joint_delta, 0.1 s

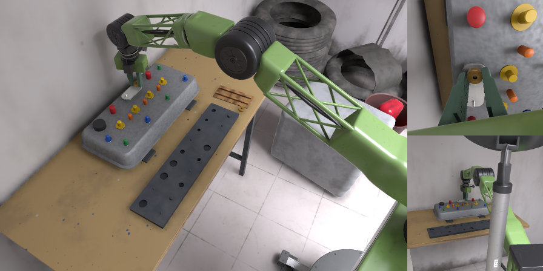R joints -10 64 45 -1 70 68, 1137 180 108, 0 -1 -100, -85 -53 0, 23. Torso joints 624. Camera 301 666 933, 44 -46 -77, -72 -70 0

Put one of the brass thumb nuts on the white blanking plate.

R500499502504497705491
